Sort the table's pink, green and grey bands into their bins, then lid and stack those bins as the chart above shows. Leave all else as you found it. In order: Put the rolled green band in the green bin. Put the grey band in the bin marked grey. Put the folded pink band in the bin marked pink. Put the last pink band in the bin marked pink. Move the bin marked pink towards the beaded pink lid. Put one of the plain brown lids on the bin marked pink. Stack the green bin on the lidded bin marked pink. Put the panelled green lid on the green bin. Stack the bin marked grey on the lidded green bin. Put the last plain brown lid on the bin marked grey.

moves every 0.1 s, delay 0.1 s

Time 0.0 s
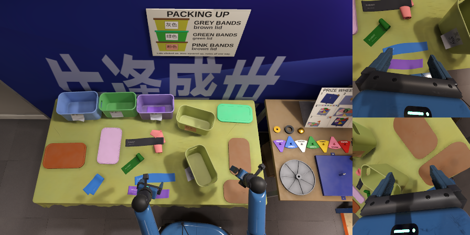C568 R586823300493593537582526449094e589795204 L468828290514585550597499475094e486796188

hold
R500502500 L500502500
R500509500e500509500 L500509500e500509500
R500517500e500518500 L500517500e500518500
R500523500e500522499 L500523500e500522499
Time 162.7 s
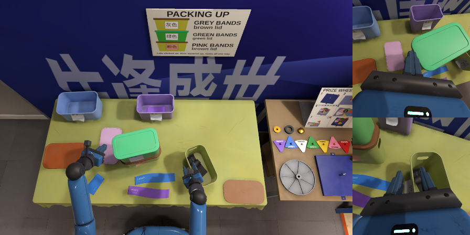C568 R518828312487563576590476535045e521777188 L410789329525572565593500464000e408772216

R506526502
R505520501
R503511500
hold
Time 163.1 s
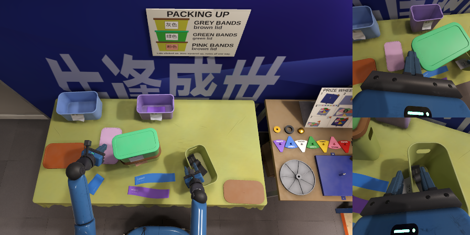C568 R521839313487563576590476535045e521777193 L410789329525572565593500464000e408772216

hold
hold
hold
R499500500500500500492
hold
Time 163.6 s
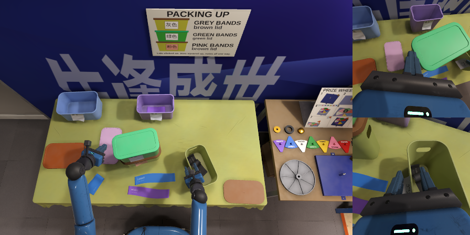C568 R521840313487563576590476535045e521777193 L410789329525572565593500464000e408772216

hold
hold
hold
R500500500500500500492
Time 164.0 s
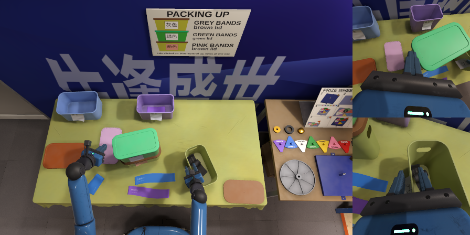C568 R521840313487563576590476535037e521777193 L410789329525572565593500464000e408772216

hold
R500499500500500500492
hold
R500500500500500500492
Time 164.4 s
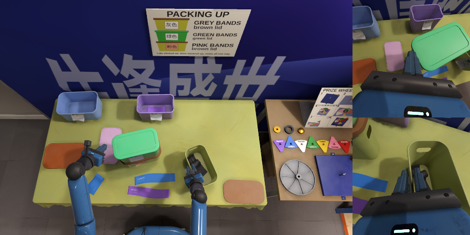C568 R521840313487563576590476535021e521777193 L410789329525572565593500464000e408772216

hold
R500500500500500500495
hold
hold
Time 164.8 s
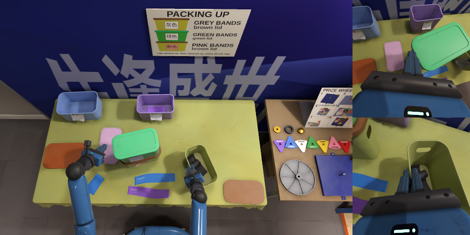C568 R521840313487563576590476535010e521777193 L410789329525572565593500464000e408772216

R500494500500500500496 L500499495
R500483500 L500499485
R499469501500498500500 L499500475
R496459501500493499500 L499500467
